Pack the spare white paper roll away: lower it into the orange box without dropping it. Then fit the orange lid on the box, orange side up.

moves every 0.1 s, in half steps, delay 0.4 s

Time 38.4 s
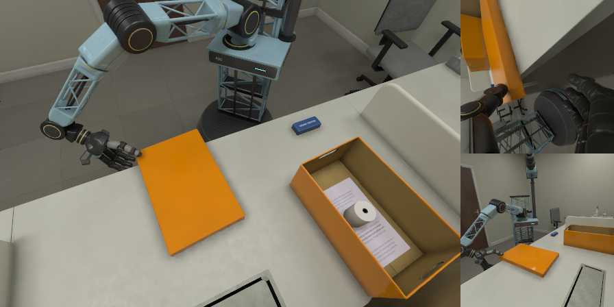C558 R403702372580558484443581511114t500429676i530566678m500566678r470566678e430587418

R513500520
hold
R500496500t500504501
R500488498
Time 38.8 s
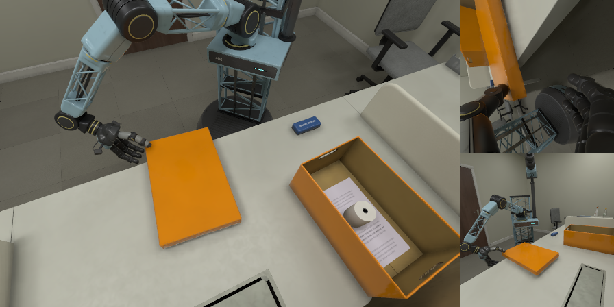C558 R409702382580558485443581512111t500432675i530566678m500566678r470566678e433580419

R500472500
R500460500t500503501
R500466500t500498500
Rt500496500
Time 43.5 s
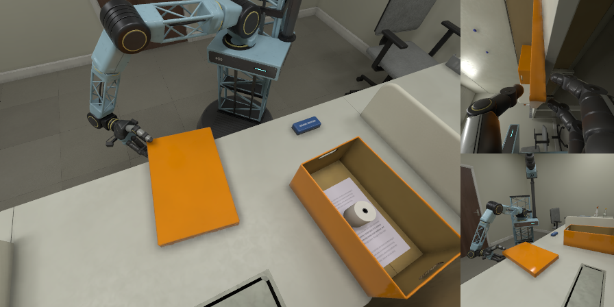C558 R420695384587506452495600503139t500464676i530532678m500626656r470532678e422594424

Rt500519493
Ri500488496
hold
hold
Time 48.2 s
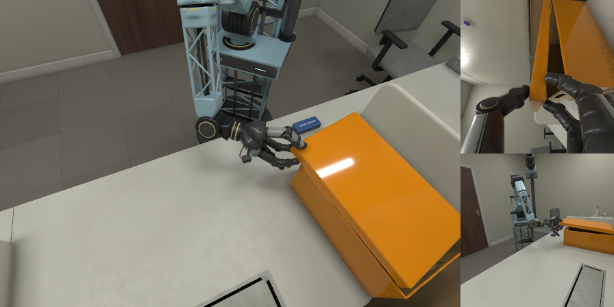C558 R555640343595506470495600502126t500476675i530522675m500626656r470523675e484535419

R533510491493508495500e516512483
R531510493496506499500e518506487
R520506497
hold
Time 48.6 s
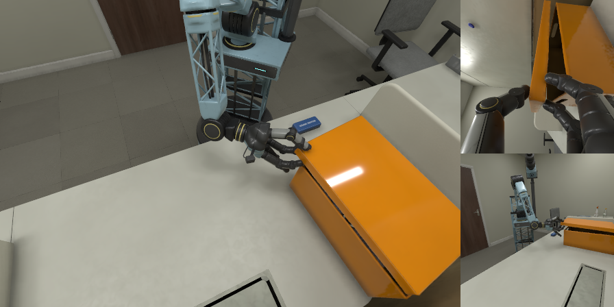C558 R560641341594501465498600497126t500476675i530522675m500626656r470523675e484537417

hold
hold
hold
hold
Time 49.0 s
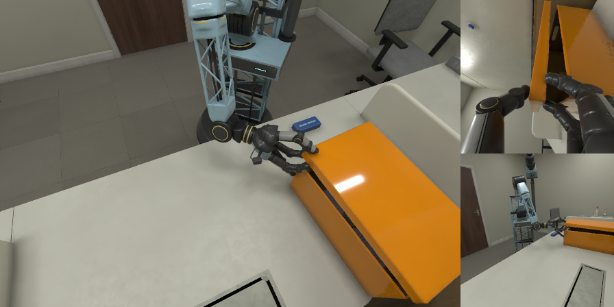C558 R564642340593501462497600495126t500476675i530522675m500626655r470523675e486538415

R504500499498500500500
R506502497498498502500
R502510498499498504500
R498518500499500504500
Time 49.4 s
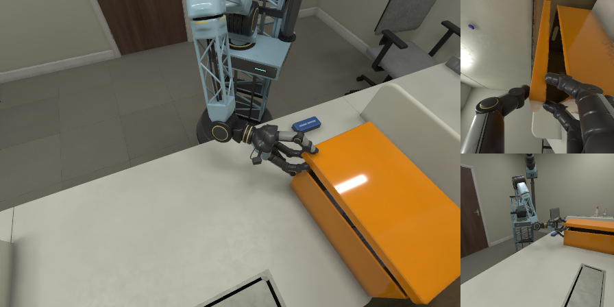C558 R564642340593501462497600495126t500476675i530522675m500626655r470523675e486538415

R496526501498500500500
R498528500
R498530498499500494500
R498528500
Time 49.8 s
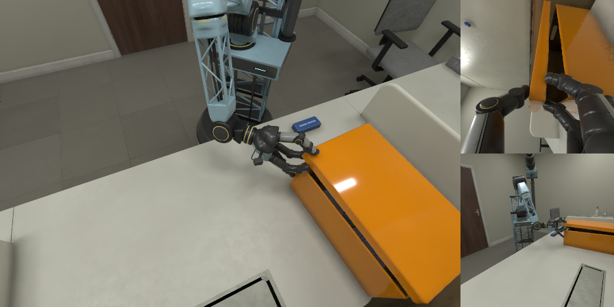C558 R564644339593504463494600495126t500476675i530522675m500626655r470523675e487538415

R498528500499500494500
R498530500
R498530500
R498528500
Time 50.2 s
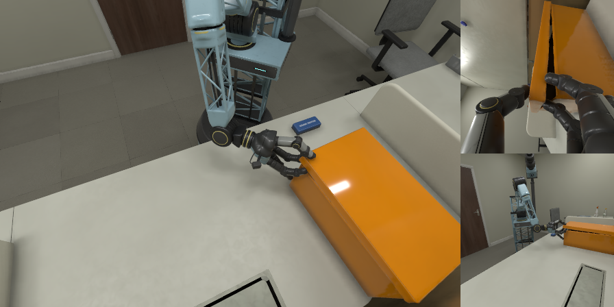C558 R564649339593503463495600495126t500476675i530522675m500626655r470523675e486542412

R496526501497500496500
R496522501
R498514500
hold
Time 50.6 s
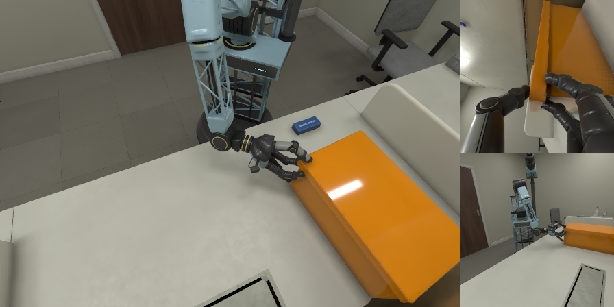C558 R564655339593501463497600495126t500476675i530522675m500626655r470523675e484547408

hold
Rt500495499i500508500r500509500
Rt500484500i500507499r500508499
Ri500506498r500507498
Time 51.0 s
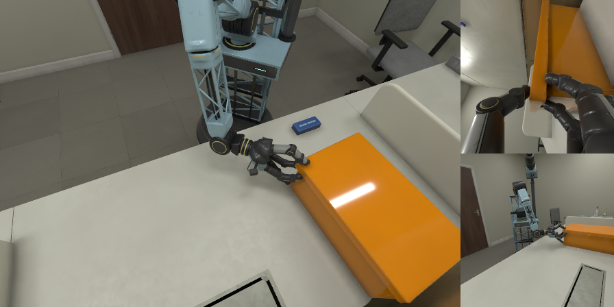C558 R563659339593500463498600494126t500477675i530522675m500626655r470523675e483552405

R500500500502500502500t500482501i500507499r500508499
Rt500484500i500511501r500511501
Rt500490501i500512503r500509503
Ri500507503r500504503
Ri500504503r500501503
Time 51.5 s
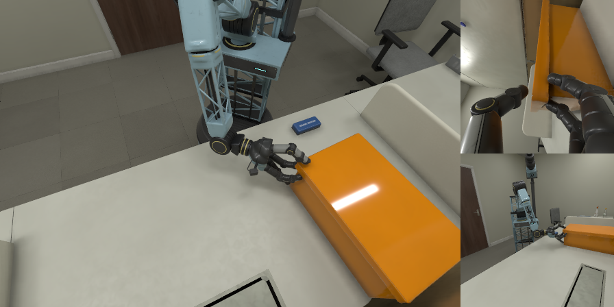C558 R563659339593500463498600494138t500465675i530528673m500626655r470530674e483552405

R500500500
Rr500501502
Rr500503502
Rr500502501
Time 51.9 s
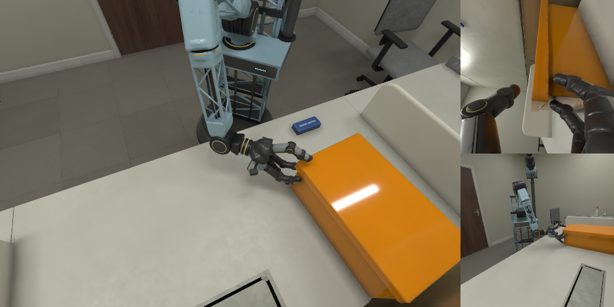C558 R563659339593501463497600495149t500454675i530539676m500626655r470538676e483551405

Rr500501499
hold
R491500506500502500500r500500499
R472498513500506500500
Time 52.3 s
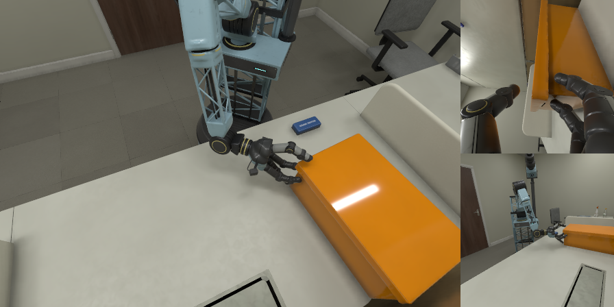C558 R563659339593501463497600495150t500453676i530541678m500626655r470540679e483551405

R451488520500514502500e486472527
R433468525503520506500e488444549
R439446526506522511500e488416575
R457424519508522515500e482400600
R474414512509520517500e485398618
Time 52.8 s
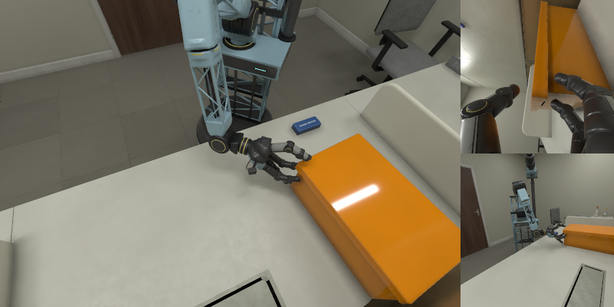C558 R560659341592501461497600495150t500453676i530541678m500626655r470541678e481549408

R482410511511518518500e488400628
R482410511511518518500e495408632
R485420508508516515500e510422614
R489442506506512511500e526444585
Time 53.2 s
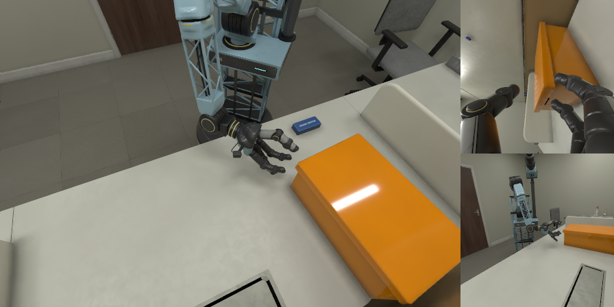C558 R549648345584510447489599501150t500453676i530541678m500626655r470541678e478531426

R496468503505506507500
R496486501
hold
R500500498
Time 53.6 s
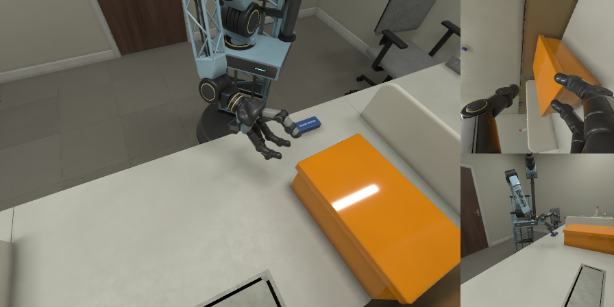C558 R545631347576523439478597509150t500453676i530541678m500626655r470541678e481515448

hold
hold
hold
hold
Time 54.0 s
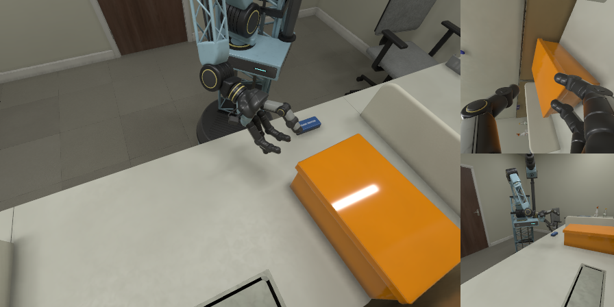C558 R545629347574526438476596512150t500453676i530541678m500626655r470541678e482513451

hold
hold
hold
hold
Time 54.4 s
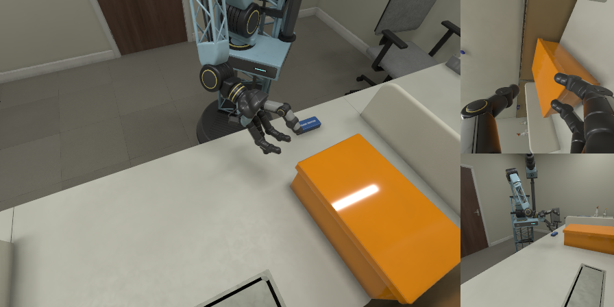C558 R545629347574526438476596511150t500453676i530541678m500626655r470541678e482513451

hold
hold
hold
hold
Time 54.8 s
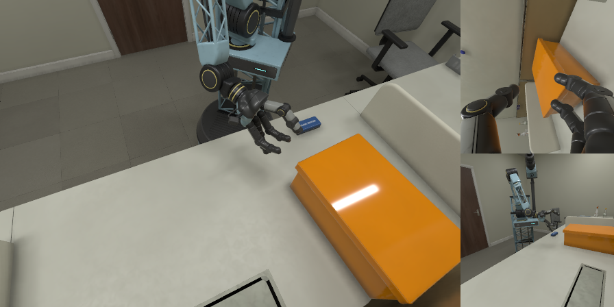C558 R545629347574525438476596511150t500453676i530541678m500626655r470541678e482513451

done
